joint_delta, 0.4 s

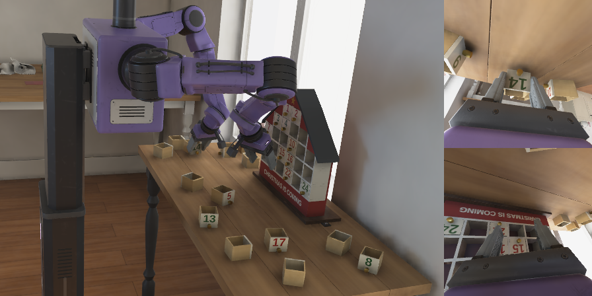R joints 98 26 56 111 31 53 -114, 503 -10 912, 50 28 -82, -50 87 0, 66. L joints 110 21 11 100 78 61 -30, 417 396 817, -13 56 -82, -97 -23 0, 49. Torso joints 819. Base. Camera -223 -1455 1505, 35 88 -33, 94 -34 9

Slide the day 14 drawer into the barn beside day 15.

R522546445516592311328500 L600471505595478512463490 T502 B500500500
